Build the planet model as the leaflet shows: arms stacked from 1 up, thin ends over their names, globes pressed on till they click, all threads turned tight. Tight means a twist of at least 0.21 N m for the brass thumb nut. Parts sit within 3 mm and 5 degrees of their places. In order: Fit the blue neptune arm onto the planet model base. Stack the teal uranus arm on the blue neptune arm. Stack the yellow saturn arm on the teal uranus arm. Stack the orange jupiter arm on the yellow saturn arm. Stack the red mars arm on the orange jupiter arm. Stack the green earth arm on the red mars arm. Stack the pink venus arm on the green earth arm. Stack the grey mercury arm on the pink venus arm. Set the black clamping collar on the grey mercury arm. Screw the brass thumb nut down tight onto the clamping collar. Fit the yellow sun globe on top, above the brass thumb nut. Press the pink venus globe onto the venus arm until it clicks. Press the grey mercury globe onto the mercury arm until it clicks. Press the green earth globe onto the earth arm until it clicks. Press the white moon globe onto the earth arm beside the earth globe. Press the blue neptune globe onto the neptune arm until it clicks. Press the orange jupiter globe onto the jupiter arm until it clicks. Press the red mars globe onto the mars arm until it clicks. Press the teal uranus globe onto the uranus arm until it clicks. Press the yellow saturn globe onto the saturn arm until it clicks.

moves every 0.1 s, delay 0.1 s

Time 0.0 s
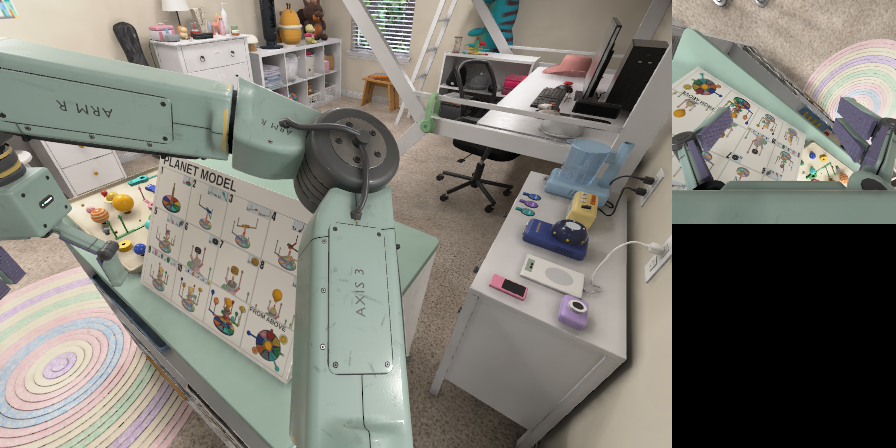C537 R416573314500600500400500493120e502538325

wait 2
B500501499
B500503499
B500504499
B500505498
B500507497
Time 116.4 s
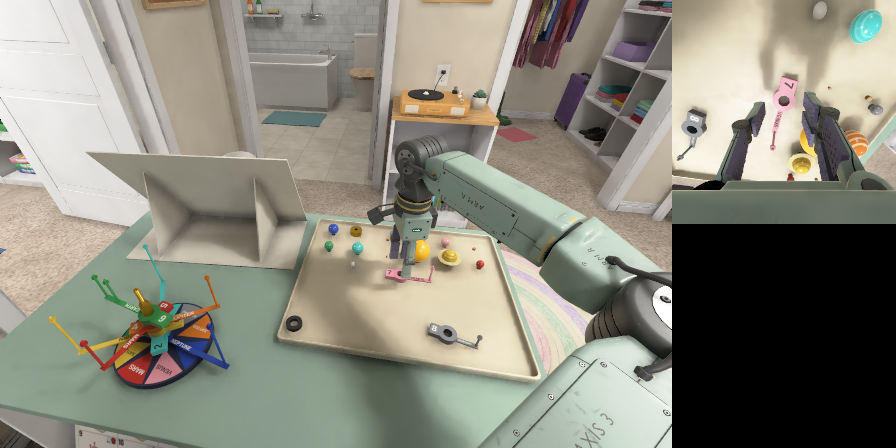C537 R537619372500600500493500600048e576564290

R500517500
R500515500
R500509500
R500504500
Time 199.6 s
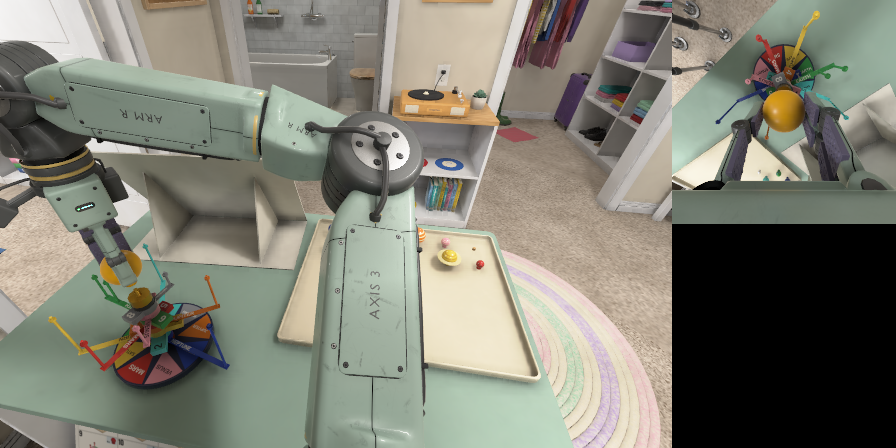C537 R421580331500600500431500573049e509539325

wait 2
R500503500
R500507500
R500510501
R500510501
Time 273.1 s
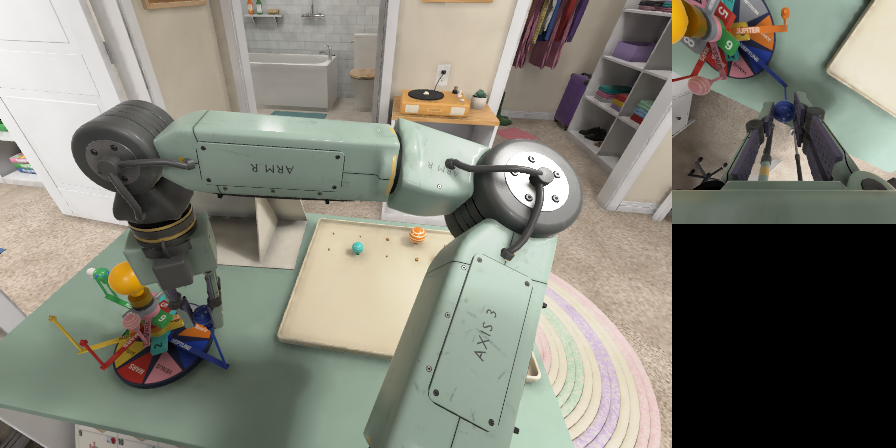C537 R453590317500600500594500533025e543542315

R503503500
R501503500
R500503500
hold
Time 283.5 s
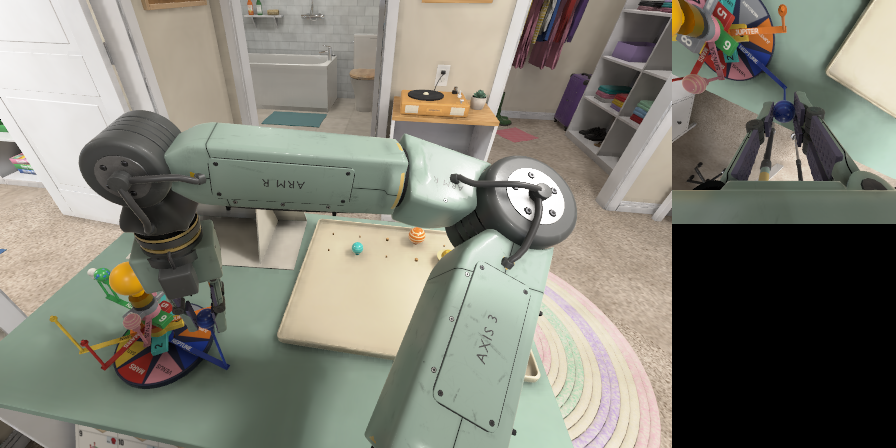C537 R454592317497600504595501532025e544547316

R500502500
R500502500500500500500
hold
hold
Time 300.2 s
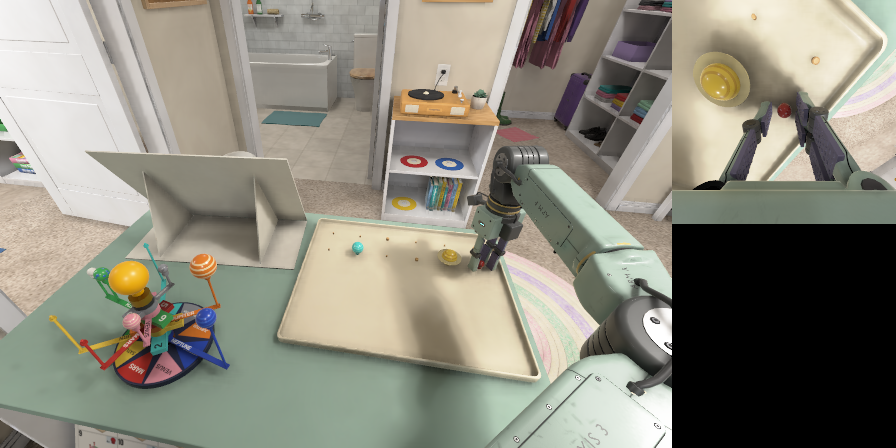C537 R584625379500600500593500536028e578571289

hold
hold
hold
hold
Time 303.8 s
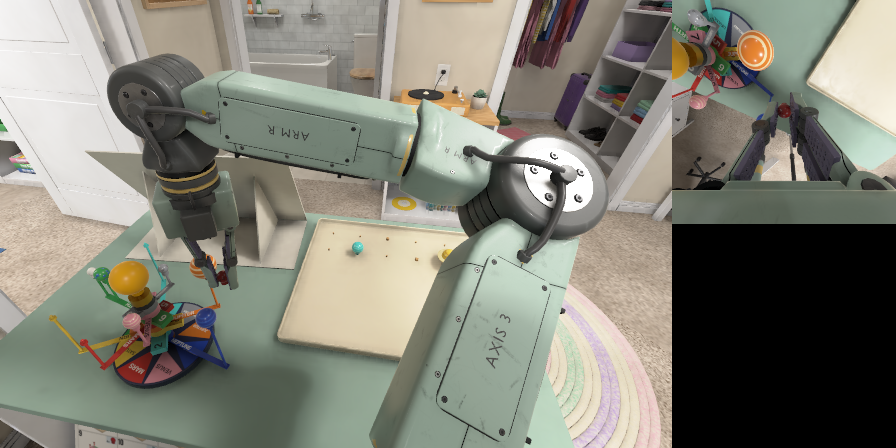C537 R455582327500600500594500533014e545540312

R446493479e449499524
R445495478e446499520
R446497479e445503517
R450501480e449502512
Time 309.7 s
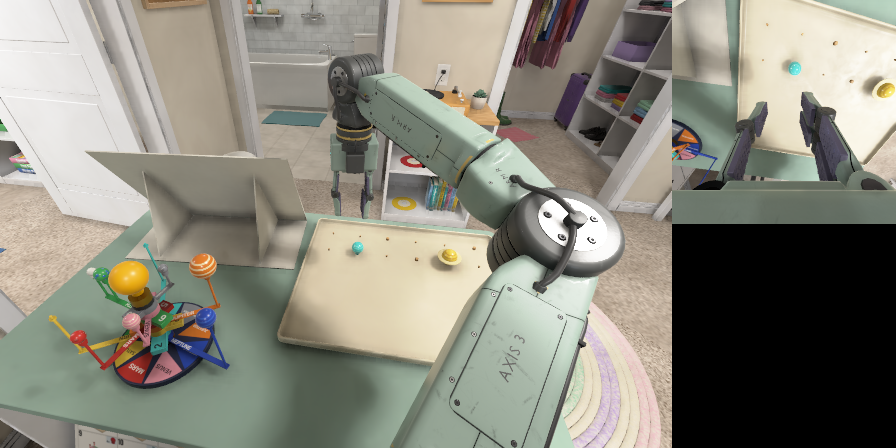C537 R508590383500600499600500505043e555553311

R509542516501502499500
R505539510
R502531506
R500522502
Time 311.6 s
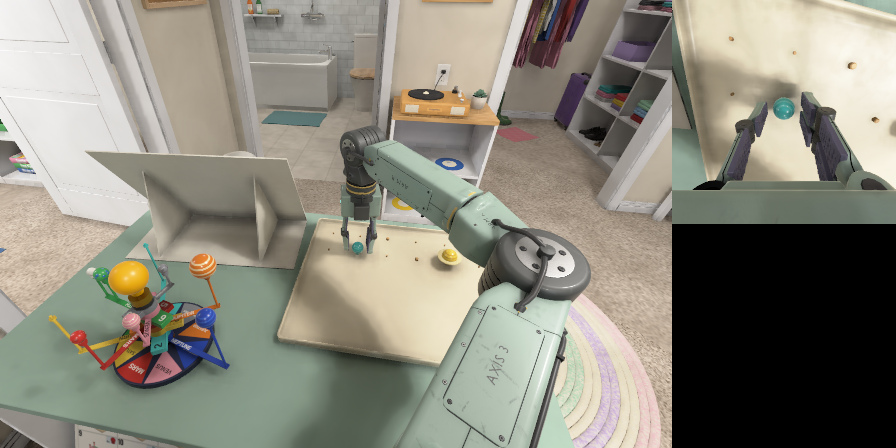C537 R513623391500600500600500502043e558569313

hold
hold
R500500500500500500476
hold
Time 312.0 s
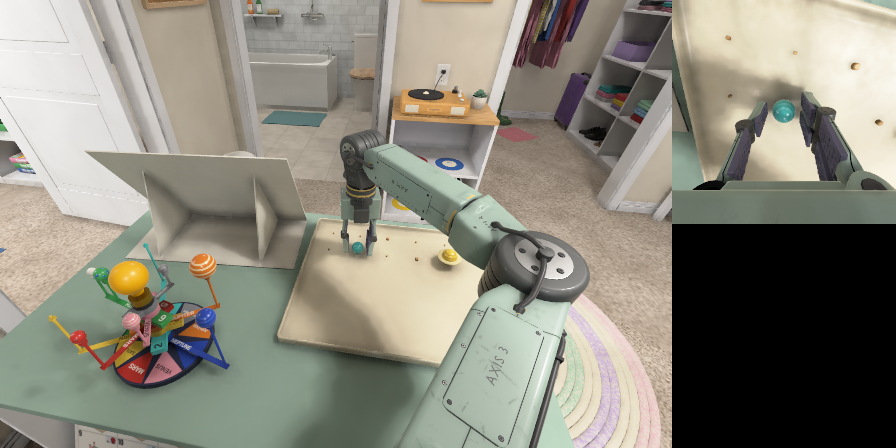C537 R513624391500600500600500502042e558570313

hold
hold
hold
hold
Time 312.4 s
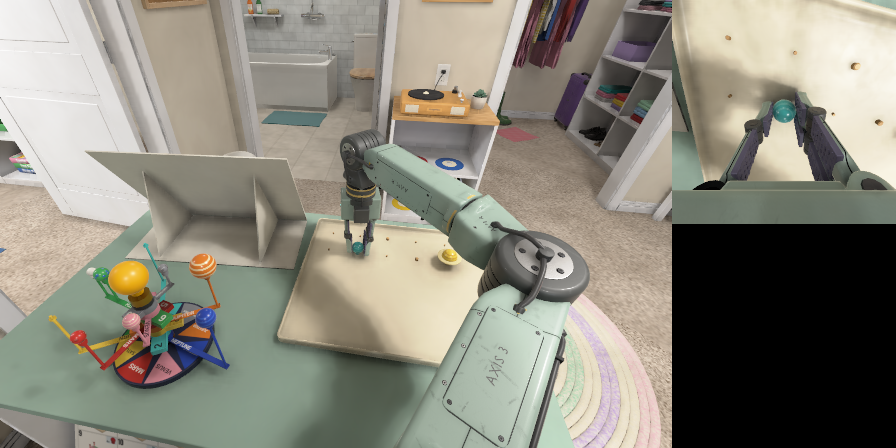C537 R513624391500600500600500502027e558570313

hold
hold
hold
R500500500500500500490
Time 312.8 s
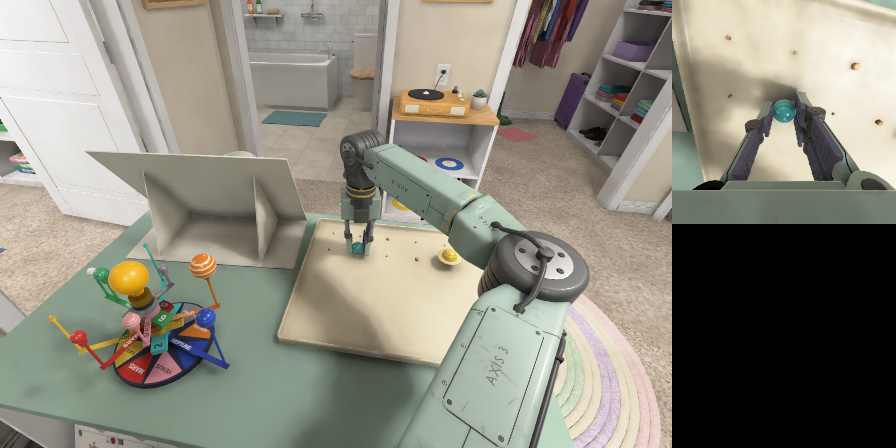C537 R513624391500600500600500502026e558570313

hold
hold
hold
hold
R500495500
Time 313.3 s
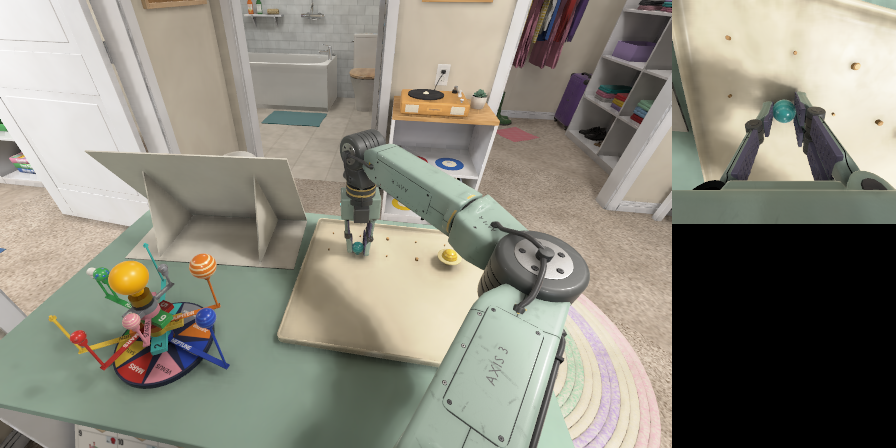C537 R513624391500600500600500502026e558570313

R500488500
R499477500
R498467499
R495456497
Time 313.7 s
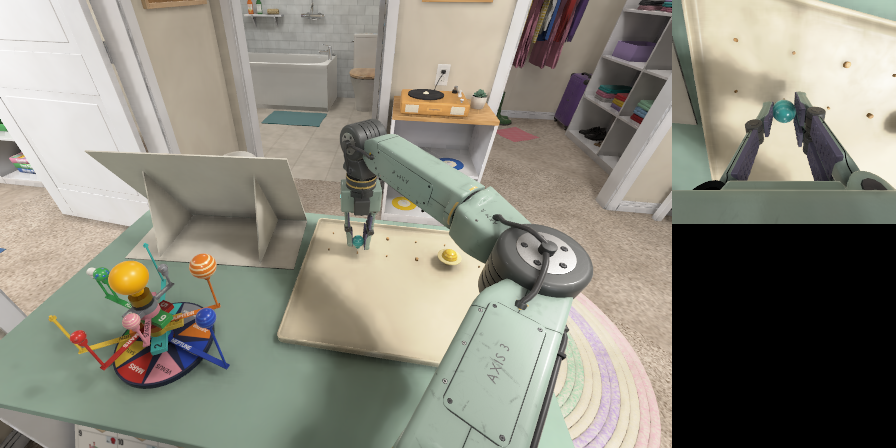C537 R513617391500600500600500502026e557567313

R492449494500501500500
R486448490
R481451486500501500500
R475458483e491481500
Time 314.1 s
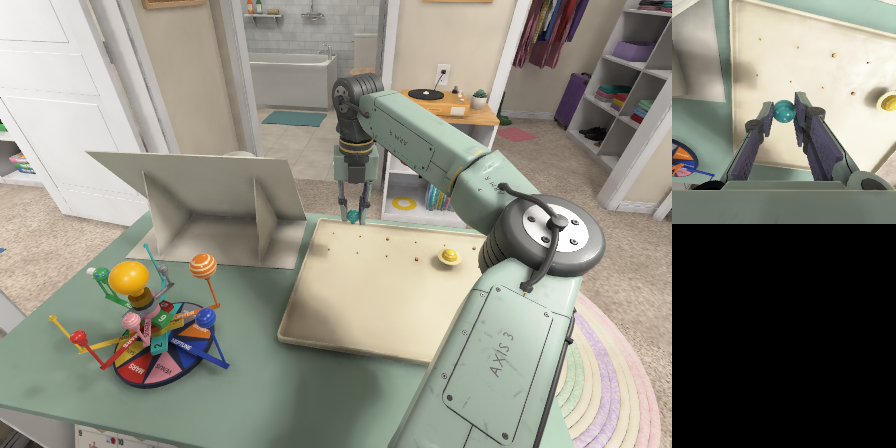C537 R509596388500600500600500501026e554557313

R469464480499502500500
R461473478
R456479476500502500500
R451486474
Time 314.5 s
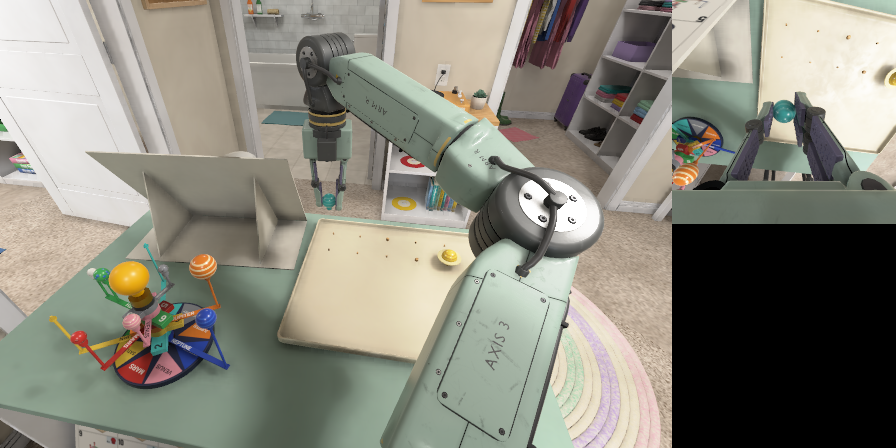C537 R497583380500600500600500499026e550549313

R447492475499502501500
R444498477499502501500
R443501479
R442501482500501500500
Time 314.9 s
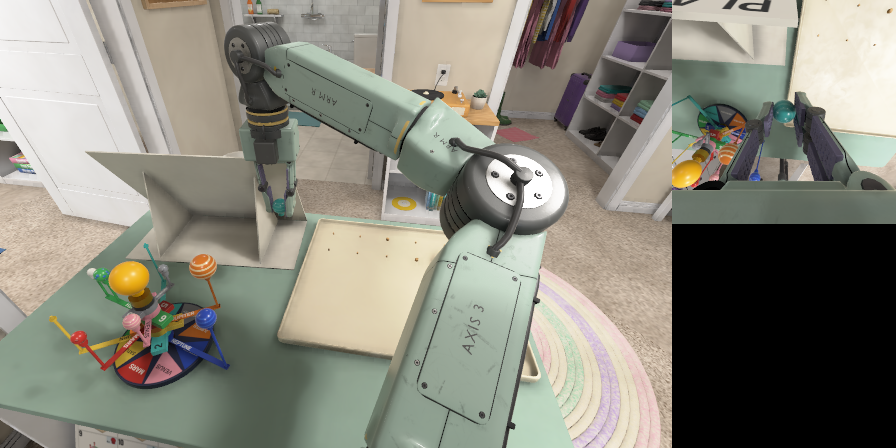C537 R471579368501600500600499496026e542544316

R441501484500502501500
R442502487500502501500
R442502489
R441502492500501500500
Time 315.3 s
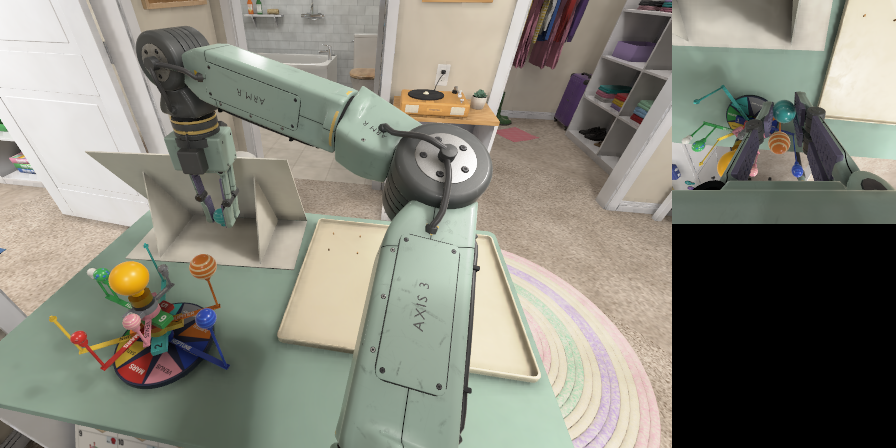C537 R446579362500600500600500494026e526541322

R439503494500502500500
R444503497e450505508
R452504499
R461505500
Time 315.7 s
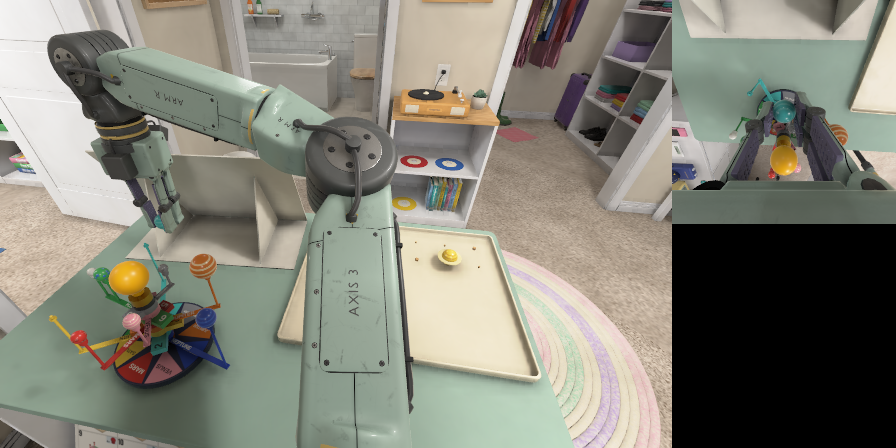C537 R421580360501600499600499492026e504541326

R470506501
R481506502
R490506502
R496504501
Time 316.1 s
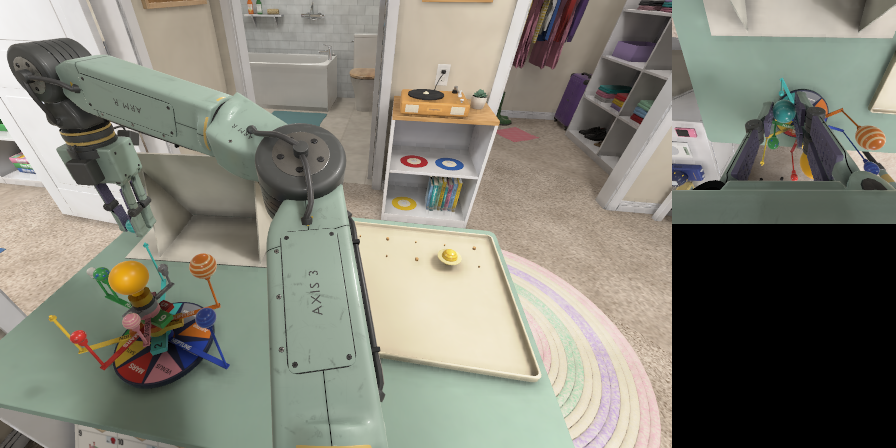C537 R410582360501600499600499492026e491543327

hold
hold
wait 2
R500502501
R500505502
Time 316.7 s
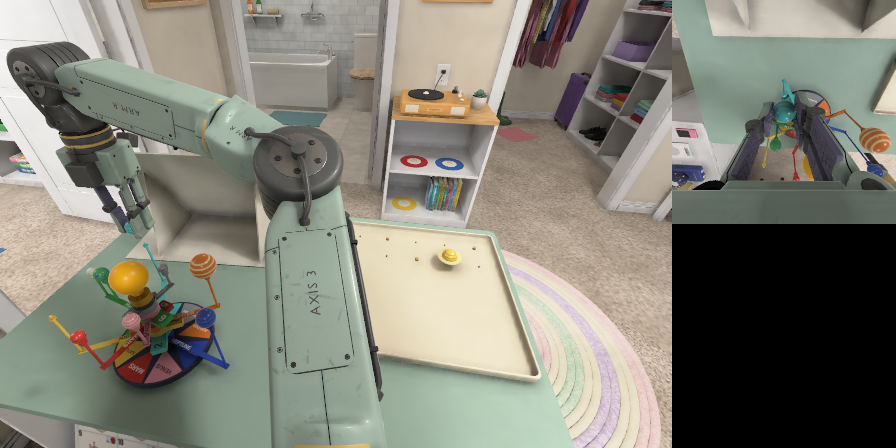C537 R409583360500600500600500492026e490544327

R501510502
R501513502
R500512502
R500509501
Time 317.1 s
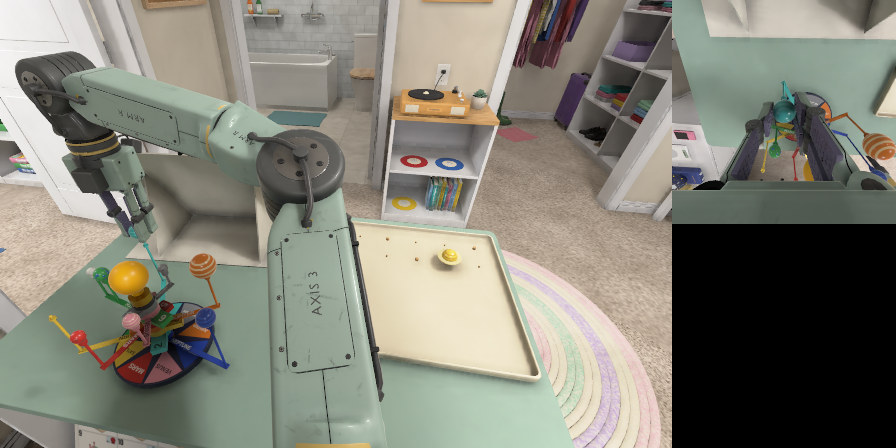C537 R409587361500600500600500492026e491545328

R501507500
R501507500
R500508500
R500509499
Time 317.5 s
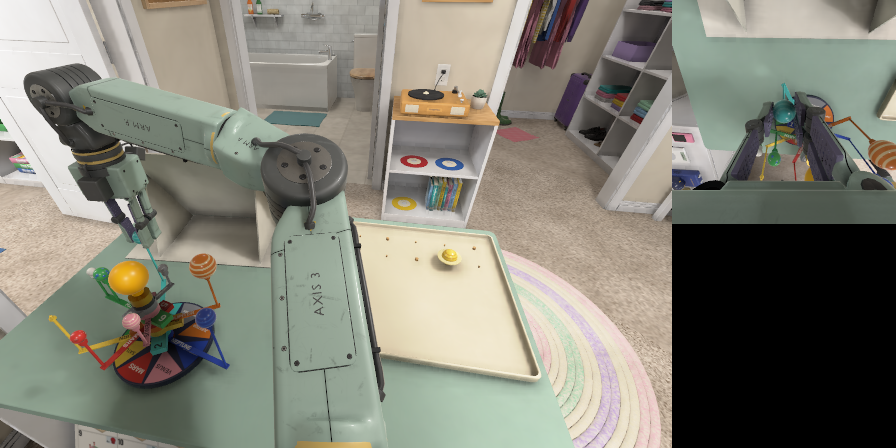C537 R409590361500600500600500492026e491547329

R500511499
R500512499
R500512499
hold
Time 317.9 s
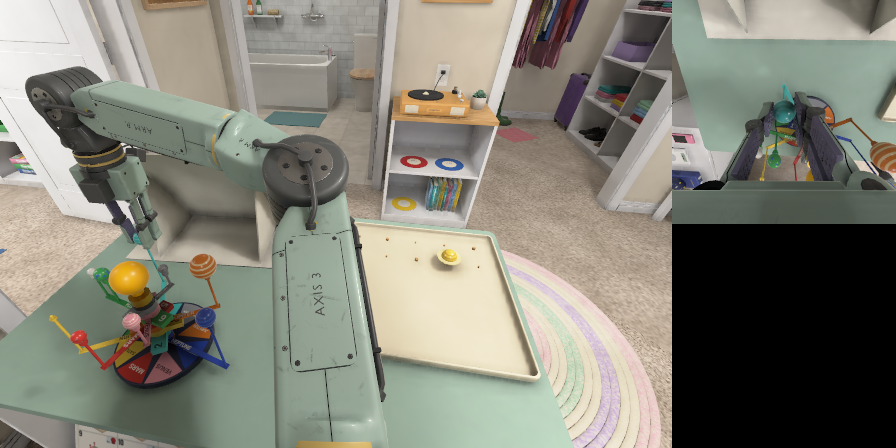C537 R409591362500600501600500492026e491547329

hold
R500513499
R500514500
R500515500
R500516500
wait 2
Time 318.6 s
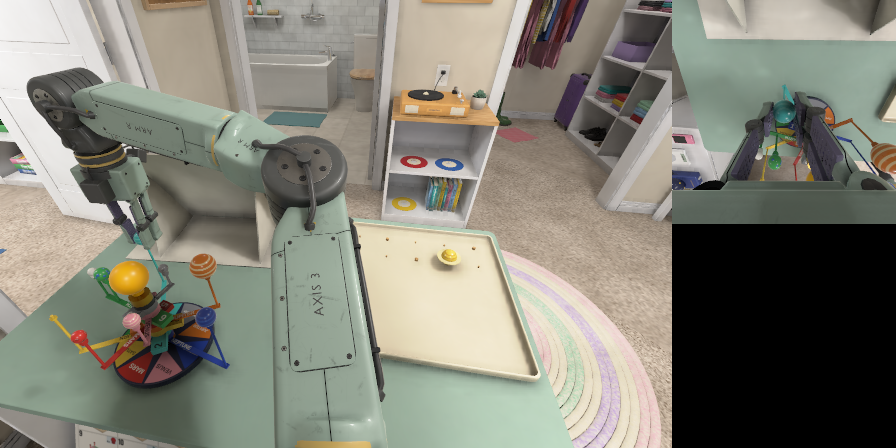C537 R409591362500600501600500492026e491547329

R500508499
R500501499499500500511
R500501500
R500501500
hold
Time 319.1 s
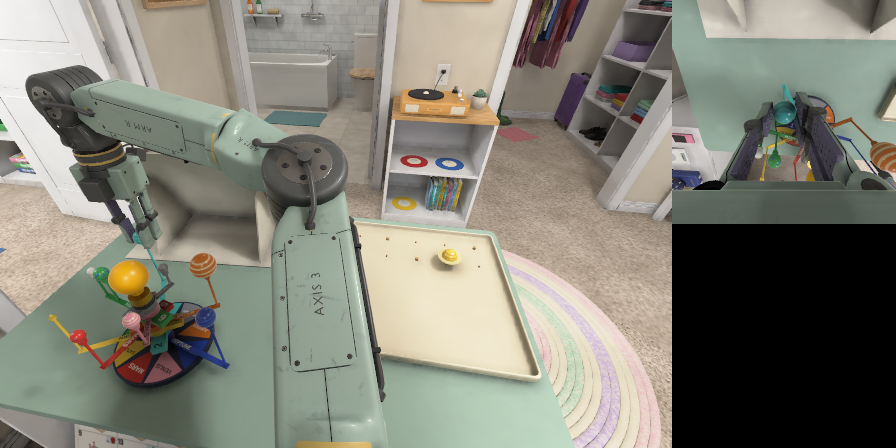C537 R409591361500600500600500492031e492547329

hold
hold
hold
R500495500
R501489500
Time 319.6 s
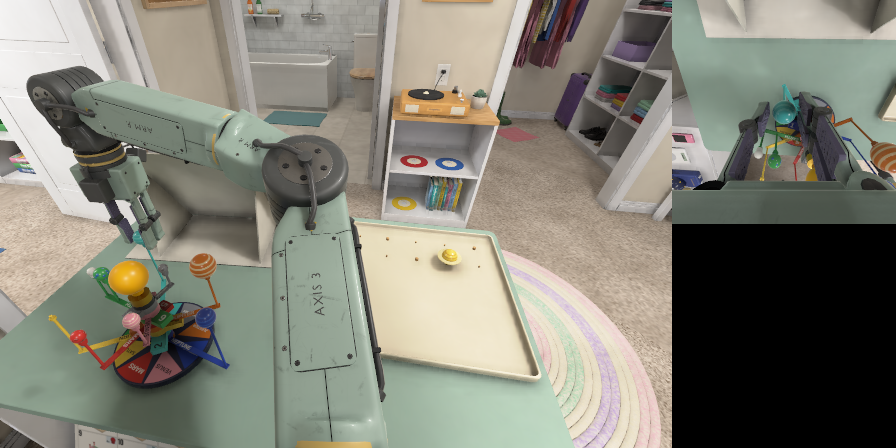C537 R409591361500600500600500492037e492547329

R505480500
R510474499500500500531
R520472498
R531476497
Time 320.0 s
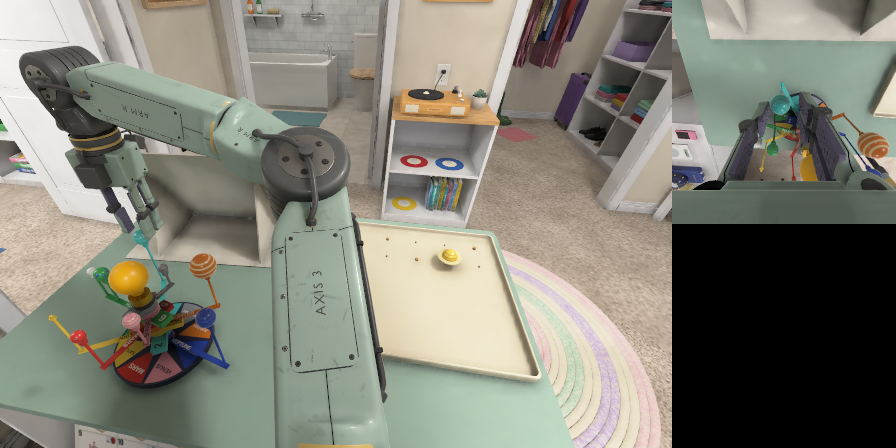C537 R411583361500600500600500492037e492543327

R544485497500499499500
R553492496
R558499497
R559504498499499500500
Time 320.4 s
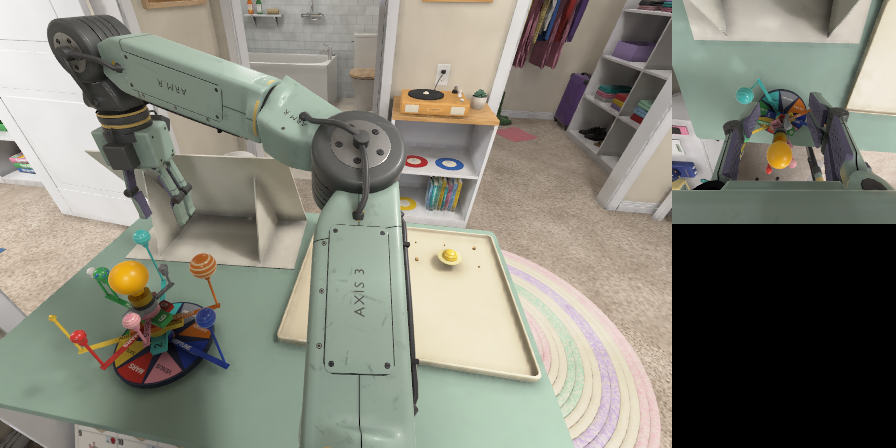C537 R425576360500600500600500493062e508539325

R560509499
R558511501499499500500e550511488
R558512502499498500500e548514486
R559513503e546514483
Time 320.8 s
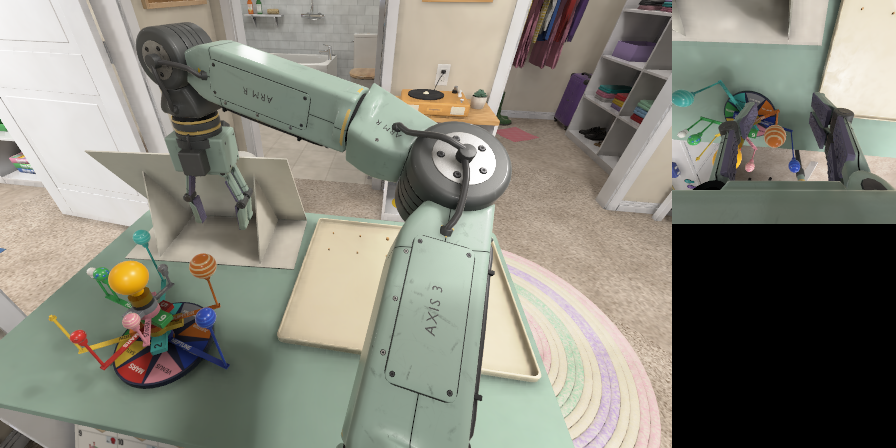C537 R454579359500600500600500494068e532541320

R559512503500499499500e543513480
R559512505500499499500
R558512506500498499500
R557512507
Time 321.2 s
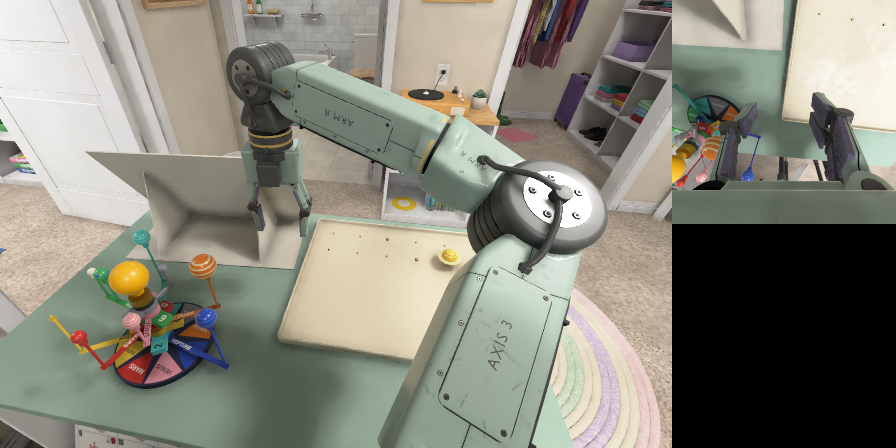C537 R479584361500600500600500496068e551547311

R558512508500499500500
R557512509499499500500e525506476
R556511511499499499500e520498475
R556511512500499499500e517501479
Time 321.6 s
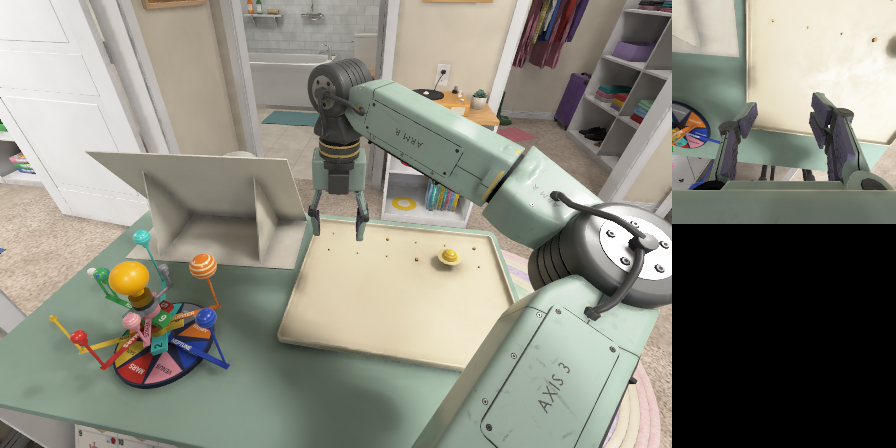C537 R504589364499600500600501498068e564552301

R557511513
R556512513500499500500
R554513514500498499500
R555514516
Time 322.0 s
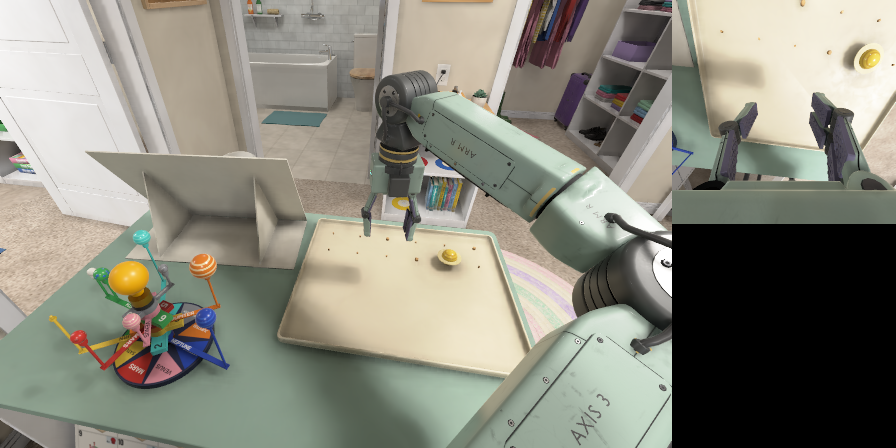C537 R526593369499600500600501499068e571555293

R554515517501499500500
R553517517
R546518516
R539520515
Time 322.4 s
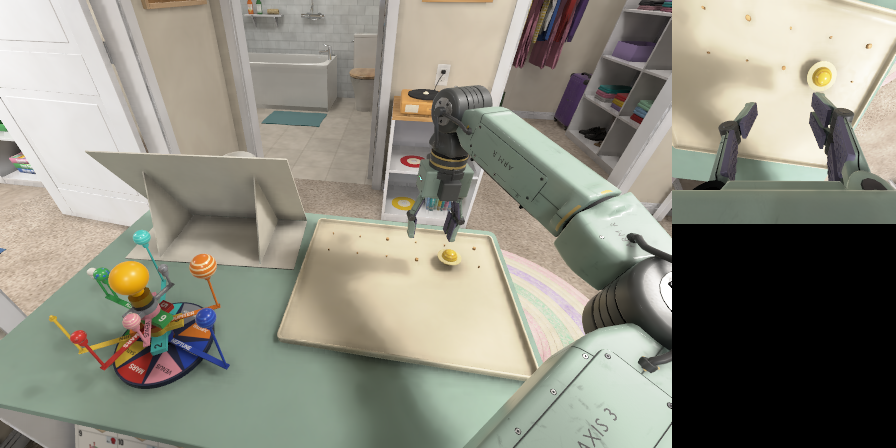C537 R549600376499600500600501501068e574560291

R529521512
R519520508
R509515505
R504510503
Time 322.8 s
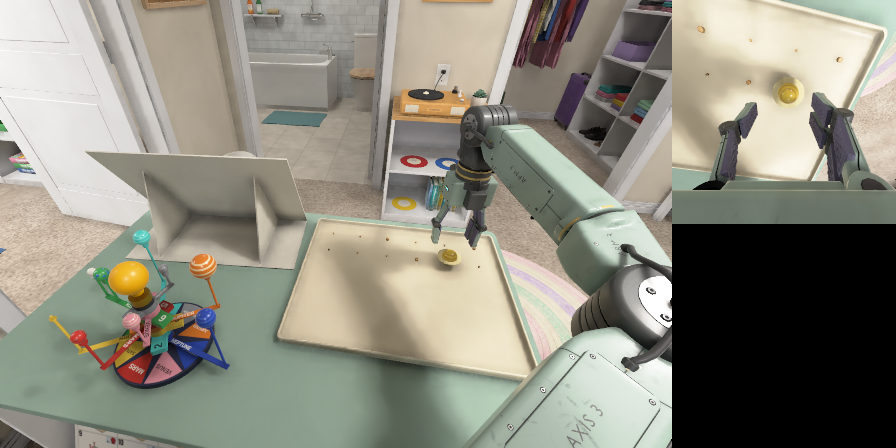C537 R566609382499600500600501502068e574564293

R501505501500499499500
hold
hold
hold
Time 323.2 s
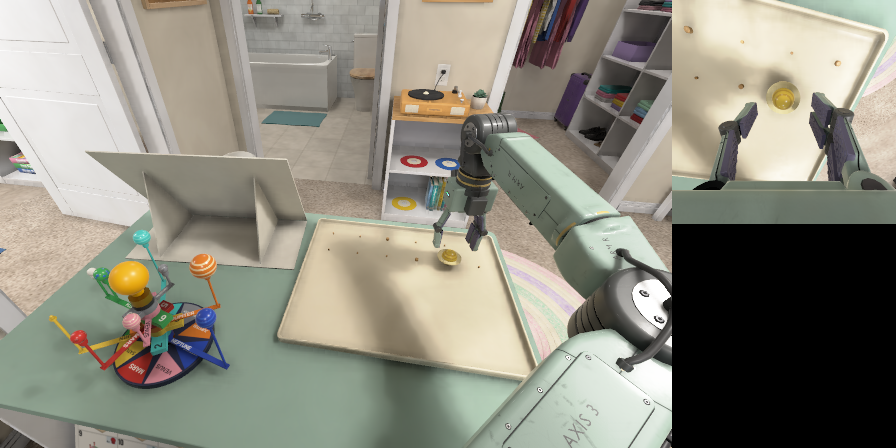C537 R567612382500600500600500502068e574565293

hold
R499503500
R499507500
R500513500
R500518500
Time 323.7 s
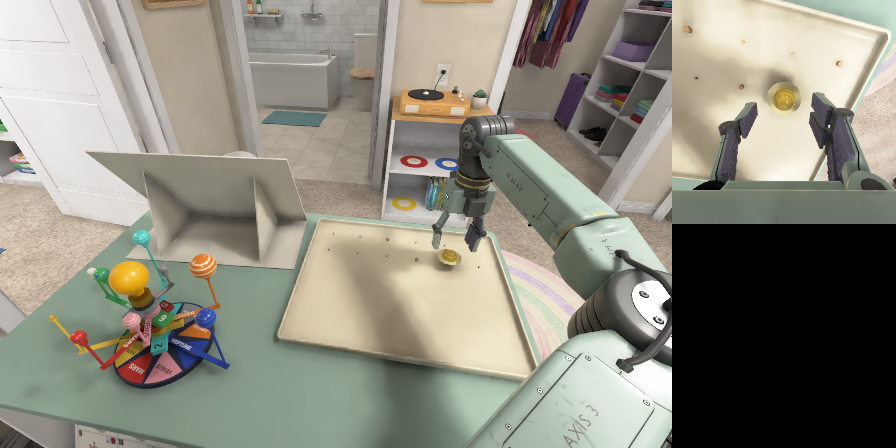C537 R567613382500600500600500502068e574566293

R500519500
R500517500
R500513500
R500507500
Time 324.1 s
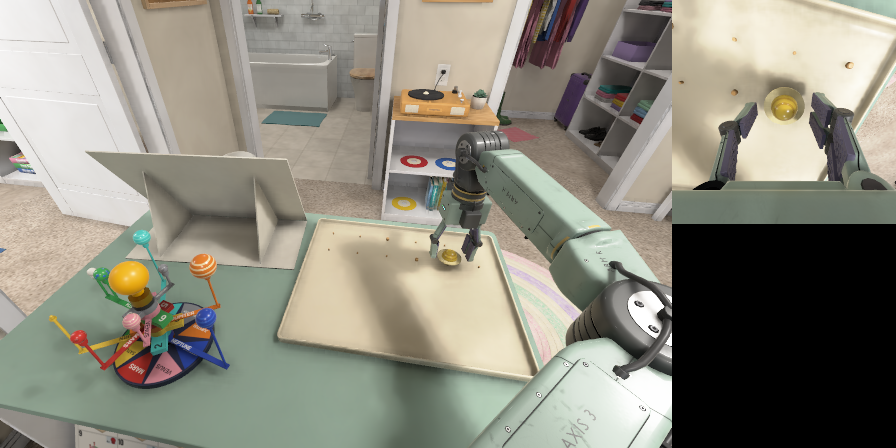C537 R567620382500600500600500502068e575570293

R500503500
hold
R500500500500500500476
hold
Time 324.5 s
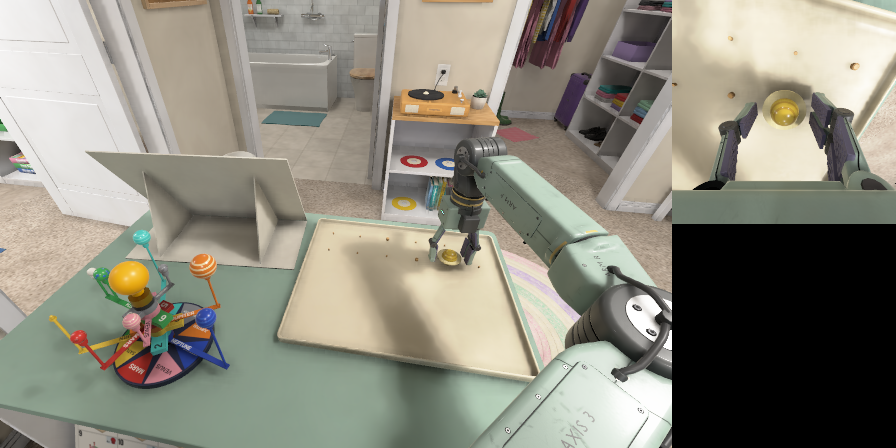C537 R567623382500600500600500502068e575571293

hold
hold
hold
hold
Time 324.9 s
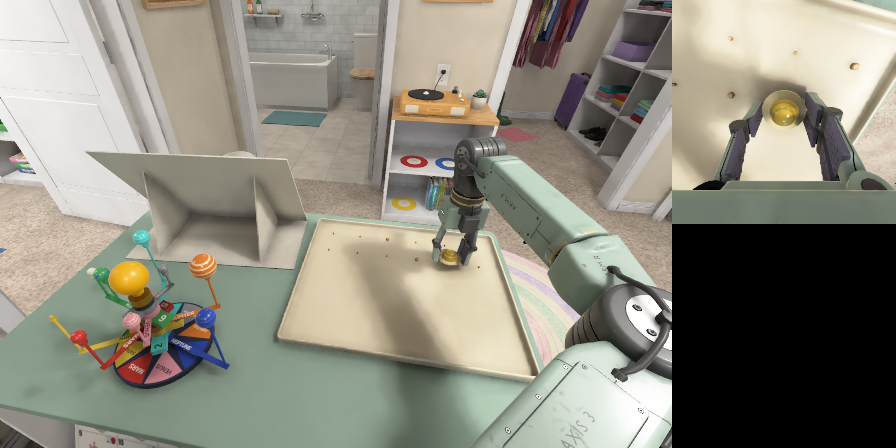C537 R567623382500600500600500502052e575571293

hold
hold
R500500500500500500490
hold
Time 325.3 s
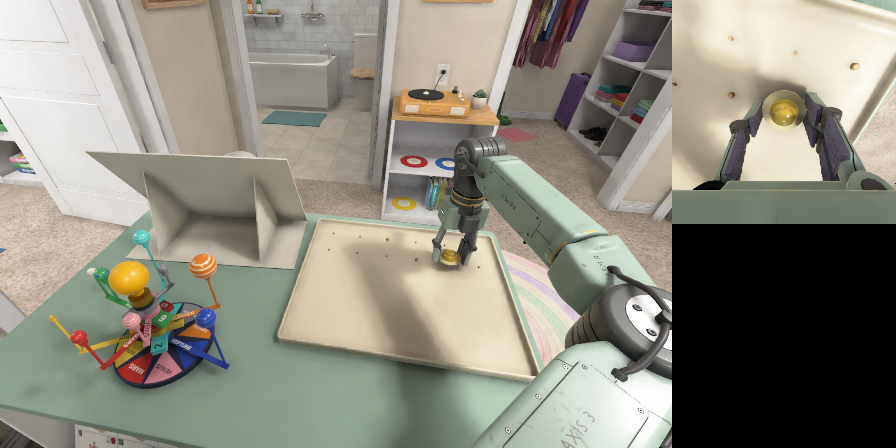C537 R567623382500600500600500502052e575571293

hold
hold
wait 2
R500495500
R500489500
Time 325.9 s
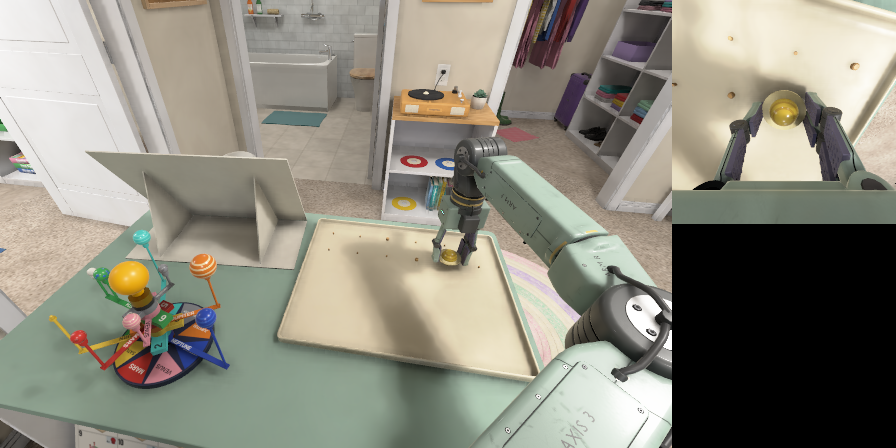C537 R567623382500600500600500502051e575571293

R497479498
R491472495
R481470488
R471471481
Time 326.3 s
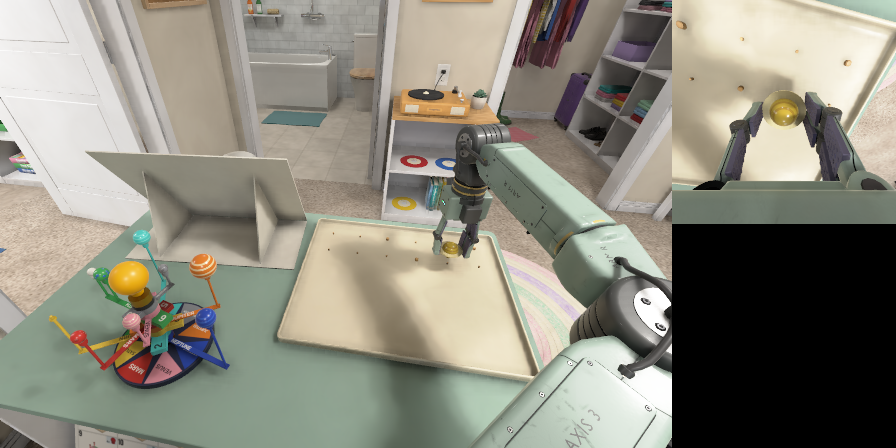C537 R565615381500600500600500502051e575567292

R461474475
R454476472e504490488
R450480471
R449483471
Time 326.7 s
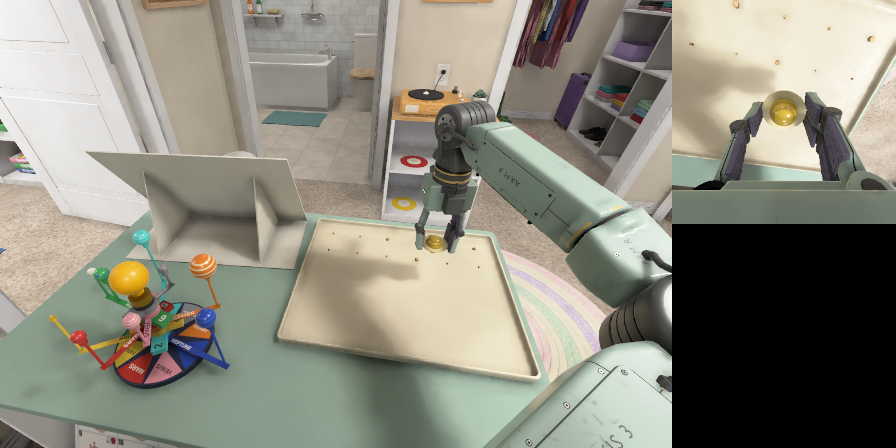C537 R549604372501600501600499502051e577561287

R448485471
R447486471
R447487473
R446487474
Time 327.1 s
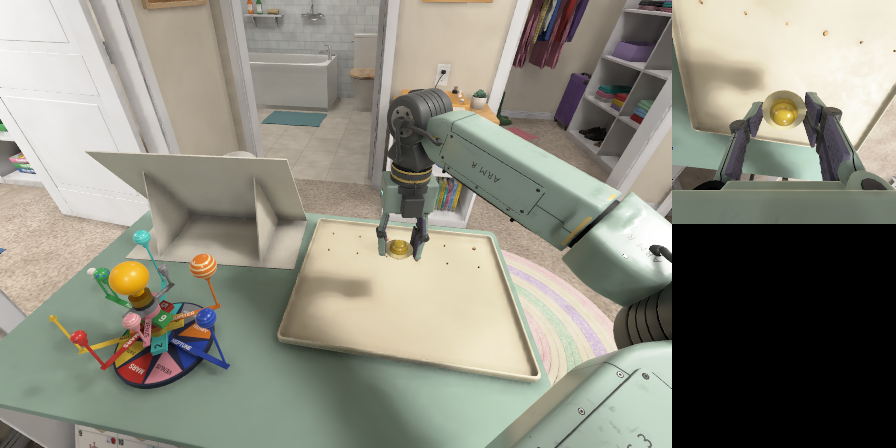C537 R528597359501600501600499502051e576555285

R446487475
R446487475
R444486476
R445487477
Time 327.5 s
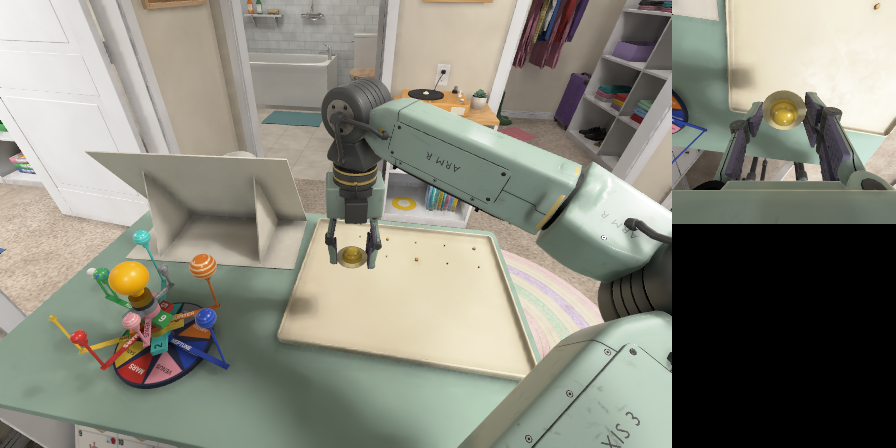C537 R504591348501600500600499502051e571548290

R444487478
R445487479e472486524
R443487479e469497532
R444487480e465495531
